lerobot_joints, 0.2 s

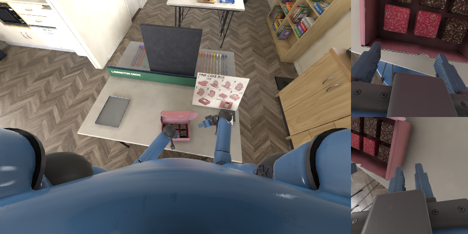R joints 14 -2 94 29 -92 -38, 442 -198 141, 12 46 -88, 44 -82 -37, 21. L joints -36 -8 98 -6 -81 37, 367 32 107, 19 -2 -98, 1 -100 2, 94. Torso joints 821. Base. Head 0 63. Camera 94 0 967, 45 0 -89, 0 -100 0
{"right_j1.pos": 14.4, "right_j2.pos": -1.6, "right_j3.pos": 93.8, "right_j4.pos": 28.6, "right_j5.pos": -91.8, "right_j6.pos": -37.8, "right_grip.pos": 22, "left_j1.pos": -36.3, "left_j2.pos": -8.0, "left_j3.pos": 98.5, "left_j4.pos": -5.6, "left_j5.pos": -81.2, "left_j6.pos": 37.2, "left_grip.pos": 100, "t1.pos": 821.2, "forward.pos": 0.0, "left.pos": 0.0, "turn_left.pos": 0.0, "pan.pos": 0.0, "tilt.pos": 63.0}

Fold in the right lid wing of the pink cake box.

{"right_j1.pos": 16.8, "right_j2.pos": 6.5, "right_j3.pos": 81.0, "right_j4.pos": 33.3, "right_j5.pos": -92.4, "right_j6.pos": -47.2, "right_grip.pos": 10, "left_j1.pos": -37.0, "left_j2.pos": -7.3, "left_j3.pos": 97.5, "left_j4.pos": -5.9, "left_j5.pos": -82.3, "left_j6.pos": 37.7, "left_grip.pos": 100, "t1.pos": 821.2, "forward.pos": -0.1, "left.pos": -0.2, "turn_left.pos": 0.0, "pan.pos": 0.0, "tilt.pos": 63.0}
